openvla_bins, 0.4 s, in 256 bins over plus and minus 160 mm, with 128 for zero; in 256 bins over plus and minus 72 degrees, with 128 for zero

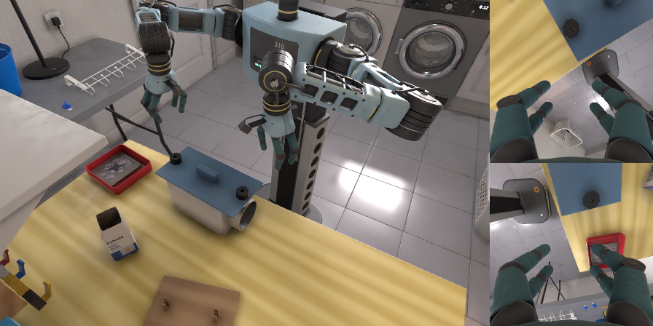R -229 -153 890, -5 67 74, -74 47 -49, 58, tips 18 -38 131, 19 37 131, -19 37 131, -19 -37 131. L 81 -27 756, 8 69 72, -40 -64 66, 59, tips 19 37 131, 19 -38 131, -19 -37 131, -19 37 131. Base. Camera 756, -1 -72 -69

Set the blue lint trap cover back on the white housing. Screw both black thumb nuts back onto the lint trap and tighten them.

done
